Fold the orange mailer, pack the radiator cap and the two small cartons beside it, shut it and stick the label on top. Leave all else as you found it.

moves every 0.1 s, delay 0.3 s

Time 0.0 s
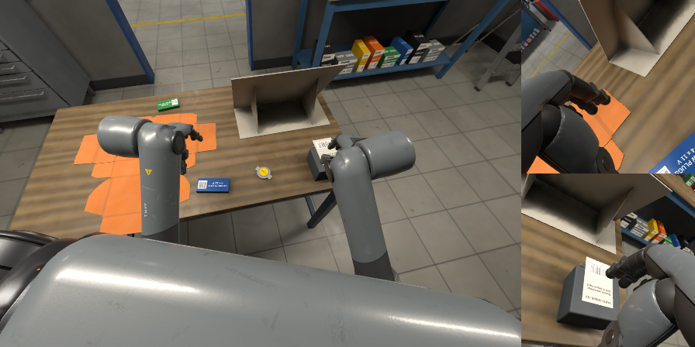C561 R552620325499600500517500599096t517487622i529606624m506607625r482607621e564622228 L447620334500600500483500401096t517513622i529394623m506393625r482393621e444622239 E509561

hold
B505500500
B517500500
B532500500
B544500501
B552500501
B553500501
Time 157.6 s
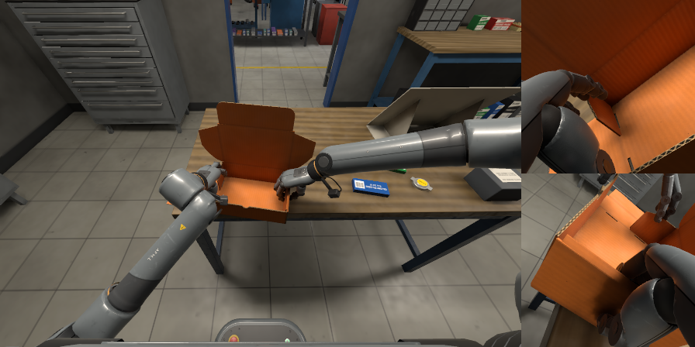C549 R524641346495600500402495521008t516541620i525564624m506565623r486566621e600539295 L463631348498599515486514402096t517520618i530387619m506372615r481386617e414620248 E500549

Rt505521490m500490495 Lm500521504
hold
R500500501 L498514497492500500500m500518503
R500500502501501502500 L498521496487500500500
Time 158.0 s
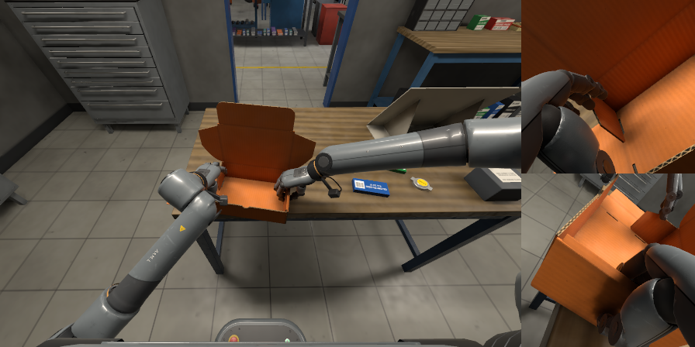C549 R524641346495600500402495521007t516541620i525564624m506565623r486565620e600539295 L463630349499598518485517403096t517520618i530387619m506386622r481386617e414620247 E500549

R500500502501501503500t505522491i498479492m500487495 L498524496486499501500m500516503
R500500502500501504500 L498525497
R500501503500500504500
L498524498489500500500
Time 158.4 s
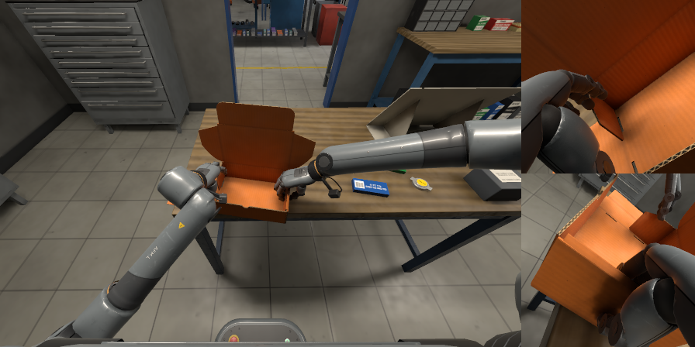C549 R524641347494600501403493522007t516541620i525564624m506565623r486566621e600540296 L463630349499599514485514402096t517520618i530387619m506385620r481386617e414620249 E500549

Lm500521506
hold
R499501503500501500500 Lm500522506
hold
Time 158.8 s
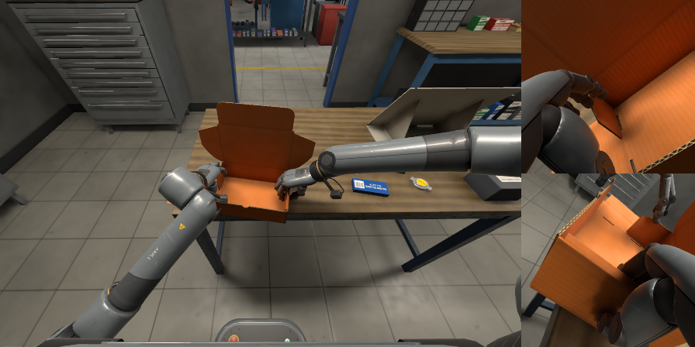C549 R523641347490599501403490521006t516541621i525563624m506564623r486565620e602543294 L463630349499599515486515402096t517520618i530387619m506384619r481386617e414620249 E500549

Lm500523506
Lm500523507
R500500502500500502500 Lm500524507
R500500502500500504500
R500501502501500504500 L498523499m500525507
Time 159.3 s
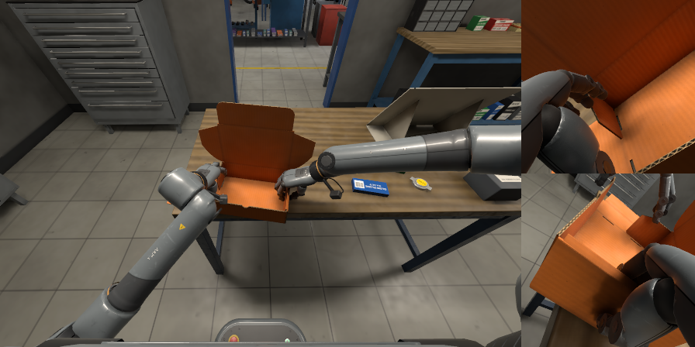C549 R523641347490600501403490522006t516541621i525563624m506564623r486565620e602542295 L463630349499599515486515402096t517520618i530387619m506384619r481386617e414620249 E500549

R501501502501501505500
Rt506523490m500487493r500492497
R500501503500500502500 Lm500525506
Lm500526506
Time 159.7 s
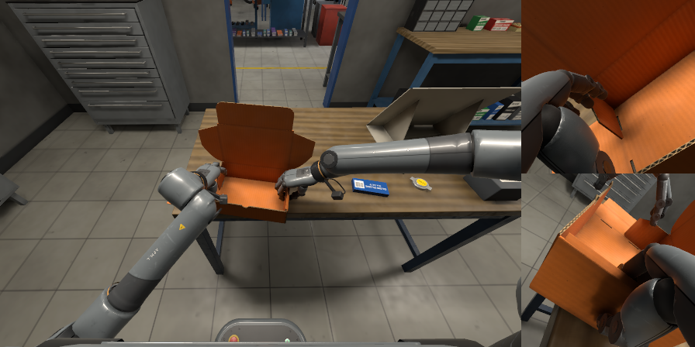C549 R523641347487599502403487521006t516541621i525563624m506564623r486565620e604545293 L463630348499599515486515402096t517520618i530387619m506384620r481386617e414620249 E500549

hold
hold
Rt505519492i499483493m500489494r500493497 Lm500527506
Rt504512496i500488495m500491495r500494497e505506495
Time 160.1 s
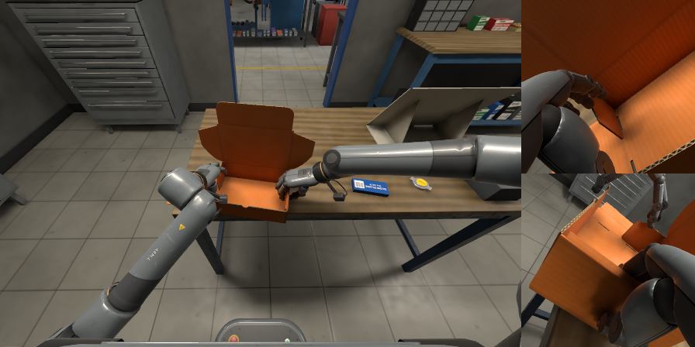C549 R524641347484599503404483521006t516541621i525563624m506564623r486565620e605547292 L463630349499599515486515402096t517520618i530387619m506384620r481386617e414620249 E500549

Rt503508498i500491497m500493496r500495498e509515492
Rt503505499i500494498m500494497r500496499e510518489 Lm500527506
Rt502504499i500495499m500496498r500498499e509521489
Rt502503499i500495498m500497498e509521488
Rt502503499i500496498m500498499r500498499e508522488 Lm500527505
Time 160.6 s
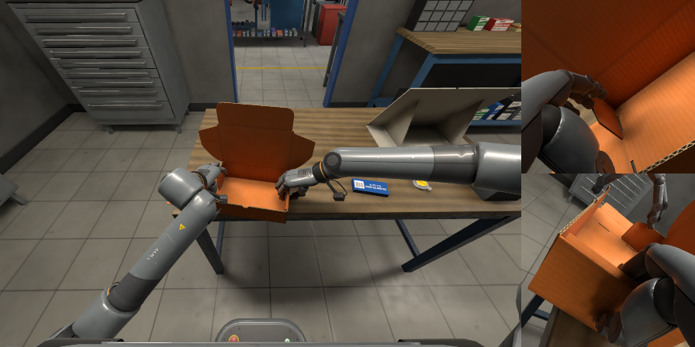C549 R523641347483599503404483521007t516539622i525563624m506564623r486565620e607550290 L463630349499599515486515402096t517520618i530387619m506385620r481386617e414620249 E500549

Rt501501499r500499500e506518490 Lm500528505
Rt501502500i500495499m500497499e504514492
R501502502501500499500
R501502501505501496500i500496499 Lm500526505
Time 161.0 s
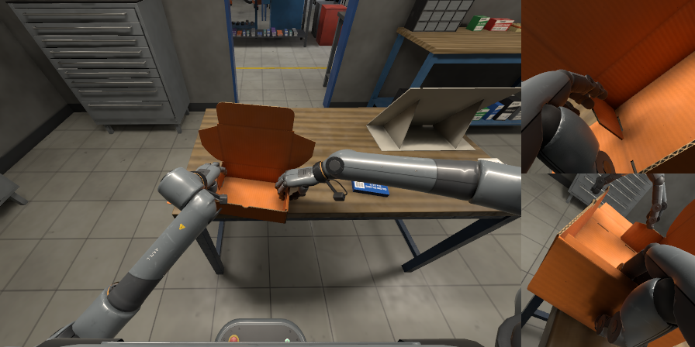C549 R523640347483599503404483521009t517538622i525564624m506565623r486565620e610559286 L463630349499599516486515402096t517520618i530387619m506385620r481386617e414620249 E500549

R500502501507501494500i500496499 Lm500524505
R499502501508501494500m500497499 Lm500523505
R499502501508502494500
R500503501508502494500 Lm500522505
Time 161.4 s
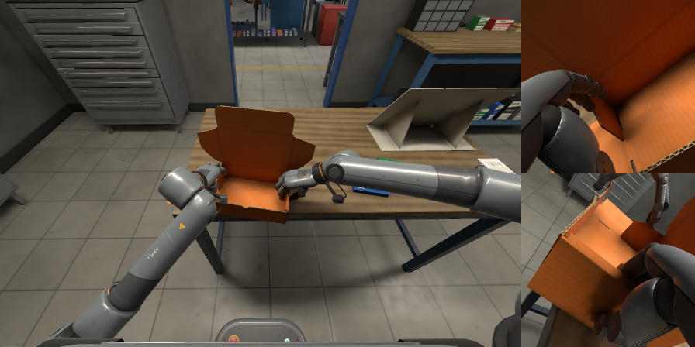C549 R523641347487599508403486521010t517538622i525564624m506565623r486566621e611561284 L463630349499599515486515402096t517520618i530387619m506389621r481386617e414620249 E500549

R499503501508502494500t500502499i500496499
R499503500509502494500i500496499
R500504501509502495500i500496499 Lm500521505
R500504501508502495500i500496499 Lm500521506
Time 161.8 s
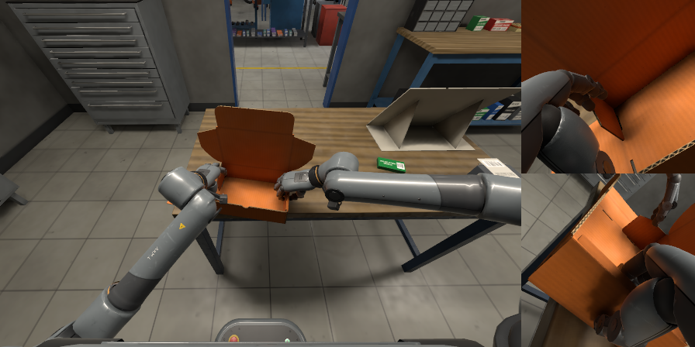C549 R523641347496598520403492522010t517538623i525564624m506565623r486566620e612560283 L463630349499599515486514402096t517520618i530387619m506388621r481386617e414620249 E500549

R500504501508502494500 Lm500520506
R499504501508502494500
R500505501510502495500 Lm500519505
R500507501514501496500
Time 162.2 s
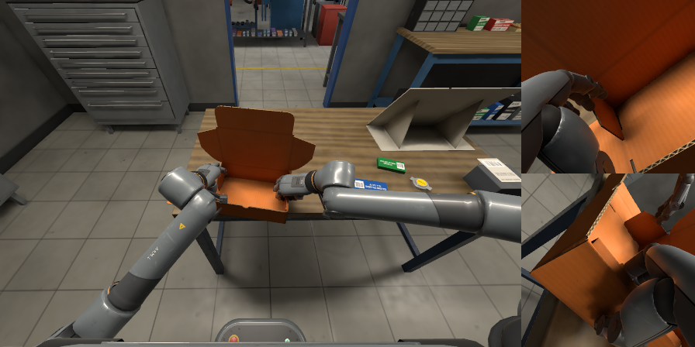C549 R523641347505594532403497524010t517538622i525563624m506565623r486565620e613565280 L463630349499599515486514402096t517520618i530387619m506388621r481386617e414620249 E500549

R500510501517501496500 Lm500519505
R500513501516500497500
R500514501512500497500 Lm500518504
R501514501508500498500m500498500
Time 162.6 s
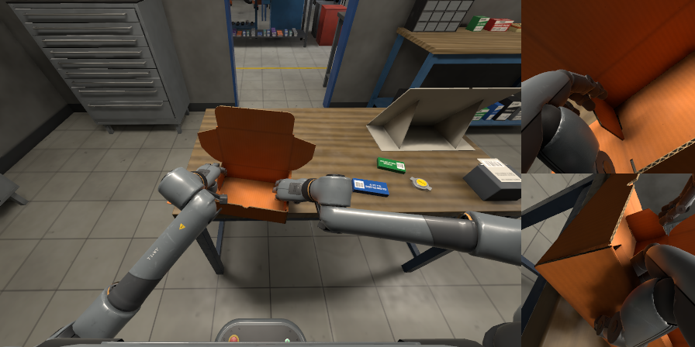C549 R523641347512586549403499526009t516538622i525563624m506564623r486565620e614574275 L463630349499599515486514402096t517520618i530387619m506388622r481386617e414620249 E500549

R501513501505500498500r500501500
Rt501505499i500498500m500500501 L498523500m500517505
hold
Lm500517505
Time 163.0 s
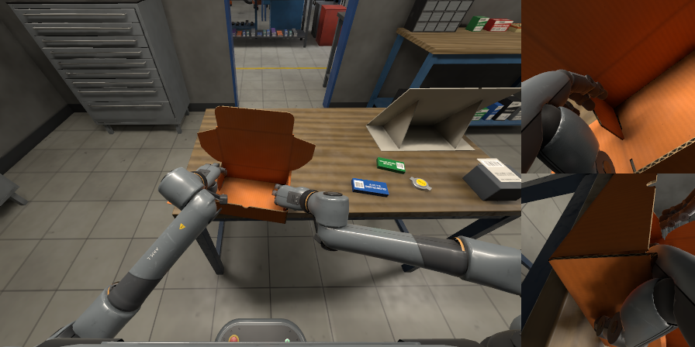C549 R523643347514577562404497526009t516537622i525562624m506563623r486565620e613584268 L463630349499599515486514402096t517520618i530387619m506387621r481386617e414620249 E500549

Rt502506498i500497499m500499500
hold
hold
R502516502
R502519502 Lm500516504
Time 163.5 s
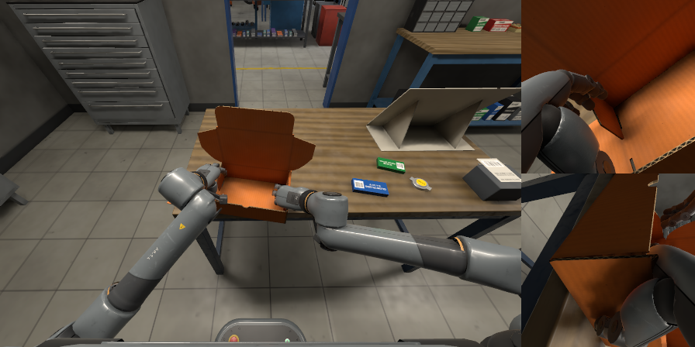C549 R523643347515577562404498527009t516537623i525562624m506564624r486566620e613584269 L463630349499599515486514402096t517520618i530387619m506387621r481386617e414620250 E500549

R502522502
R502524502
R503524502 Lm500517505
hold
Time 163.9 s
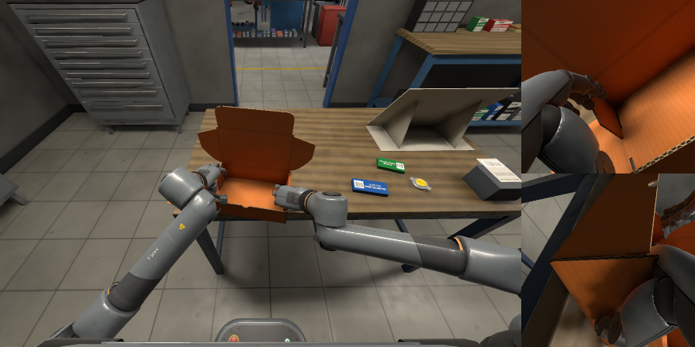C548 R523643347515577561404498527009t516537622i525561624m506563624r486566620e613585269 L463630349499599515486514402096t517520618i530387619m506386621r481386617e414620250 E500549

hold
hold
R503509503507502497500
R503498503509504496500
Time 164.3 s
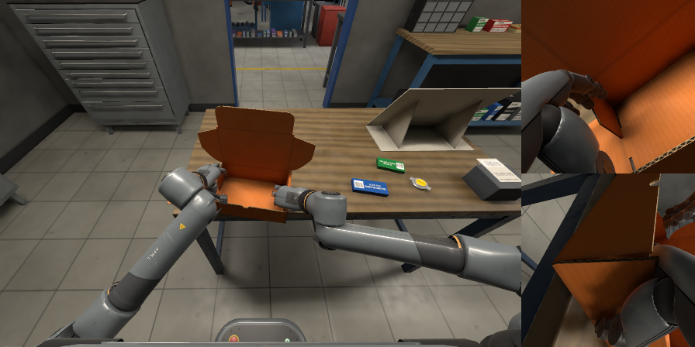C548 R522644347515579560404498527009t515536622i525560623m506563624r486566620e613584270 L463631349499599514486514402096t517520618i530387619m506385620r481386617e414620250 E500549

R501497504509502497500
Rt500504499
R499505503m500498499
R499510503 Lm500516506
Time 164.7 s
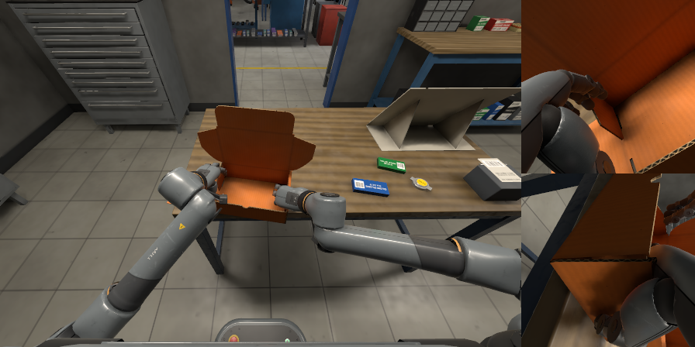C549 R523642346520576562405501531007t517539622i525561624m506564624r486566620e612585268 L463630348499599515486514402096t517520618i530387619m506387620r481386617e414620249 E500549

R500512503
R500514503m500499500
R501514503t501505499
R501513503502500499500
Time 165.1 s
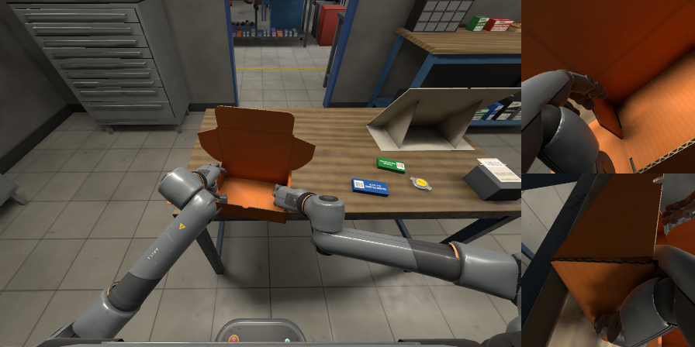C549 R523643347521574564405500531007t517539622i525561624m506563624r486566620e612588267 L463630349499599514486514402096t517520618i530387619m506386620r481386617e414620249 E500549

hold
hold
R502516504
R502519504
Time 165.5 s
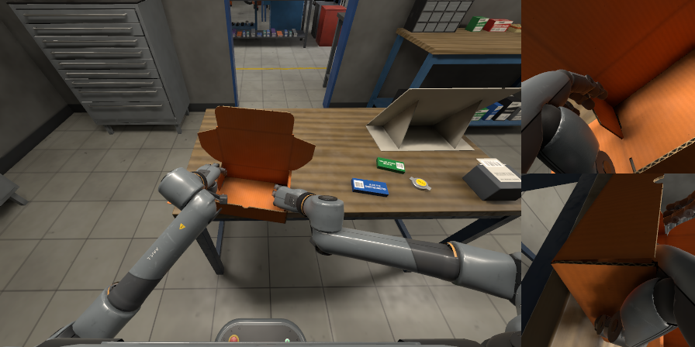C548 R523643347521574563405500531007t516538623i525560623m506563624r486566620e611588268 L463630349499599514486514402096t517520618i530387619m506386621r481386617e414620250 E500549

R502521503
R502523504 Lm500517505
R503523504
hold
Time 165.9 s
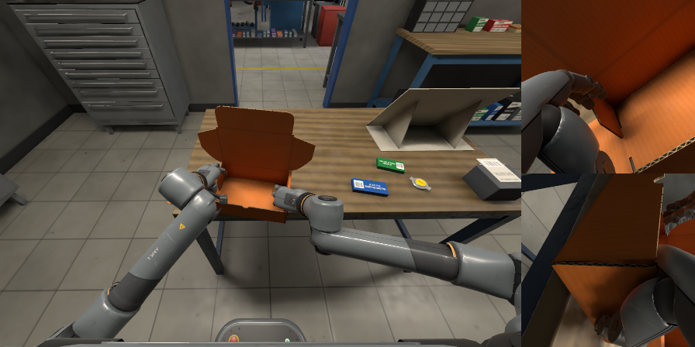C548 R522643347521575563405500531008t516537623i525560623m506562624r486566620e611588268 L463630349499599514486514402096t517520618i530387619m506385621r481386617e414620250 E500549

Rt503508498
hold
Lm500518504
hold
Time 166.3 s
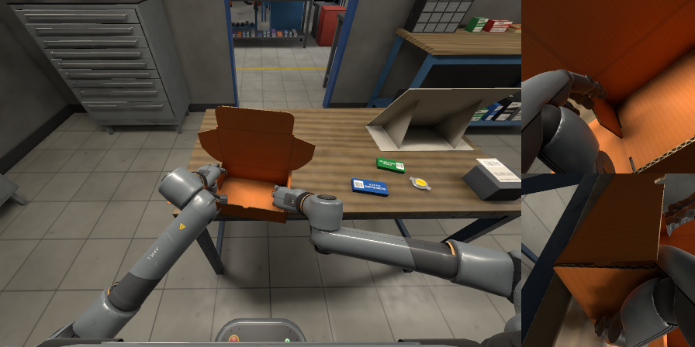C548 R522644347520576562405500531008t515536623i525560623m506562624r486566620e611588269 L463631349499599514486514402096t517520618i530387619m506385621r481386617e414620250 E500549

R504520504
R503510504506502497500e498511492 Lm500518505
R503500505508503495500
R501498505509502496500i500498500m500499500
Rt501505498
R499505504t499504498i500496499m500497499
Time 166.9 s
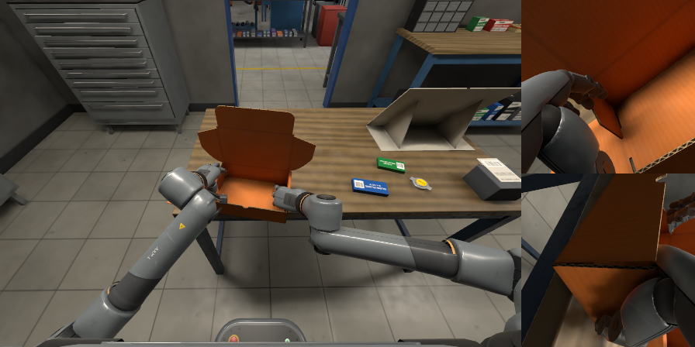C548 R523644346523576561405502533007t515538623i525560623m506562624r486566620e611587269 L463630349499599514486514402096t517520618i530387619m506386620r481386617e414620250 E500549

R499510504i500495499
R500513503t499505498i500496499 Lm500517506
R501514503i500498499 Lm500517506
R501514503t501507498
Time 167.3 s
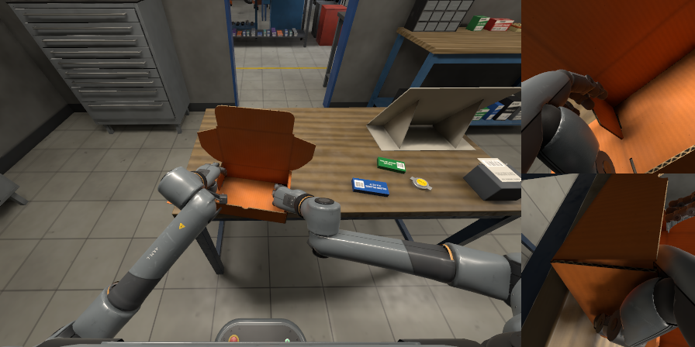C549 R523642347526571566406502534007t517538623i525560624m506563624r486566620e610589268 L463630349499599514486514402096t517520618i530387619m506386620r481386617e414620250 E500549

R501514503502500498500m500499500
Ri500498500
hold
hold
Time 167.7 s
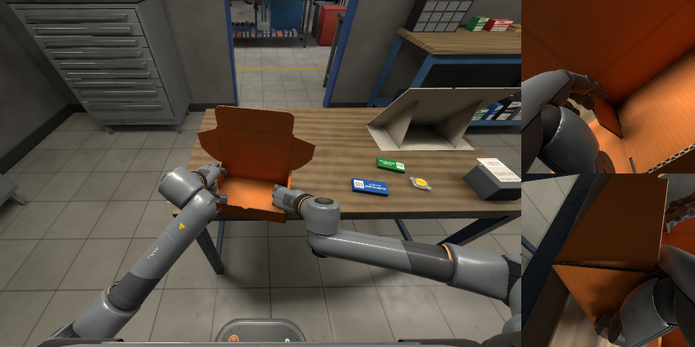C548 R522643347525572565406502534007t516538622i525560623m506562624r486566620e610590268 L463630349499599514486514402096t517520618i530387619m506386621r481386617e414620250 E500549

hold
R502516504
R502518504
R502521504
R502523504
hold
